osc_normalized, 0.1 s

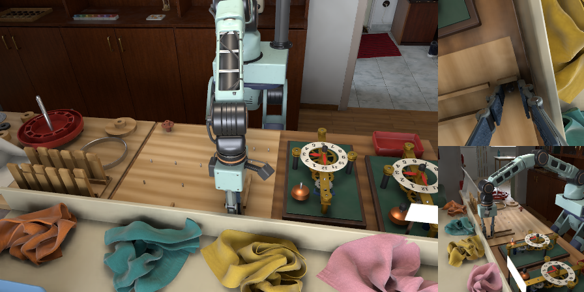R 688 76 32, 0 0 -100, 100 0 0, 29. Base. Camera 1243 196 681, -77 -20 -61, -21 98 -6

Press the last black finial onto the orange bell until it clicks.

[0.000, 0.000, -0.003, 0.000, 0.000, 0.000, 0.59, 0.000, 0.000, 0.000]
